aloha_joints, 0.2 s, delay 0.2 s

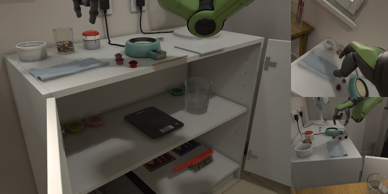R joints 30 35 108 -108 49, 541 -430 906, 12 -9 -99, 52 -84 14, 32, tips 15 14 124, 15 79 125, 6 43 74, -10 40 66. Torso joints 584. Camera 515 289 993, -16 -89 -42, -98 19 -1
[0.523, 0.619, 1.885, -1.884, 0.862, 0.33, 0.015, 0.014, 0.124, 0.015, 0.079, 0.125, 0.006, 0.043, 0.074, -0.010, 0.040, 0.066, 0.584]

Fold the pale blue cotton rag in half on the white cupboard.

done
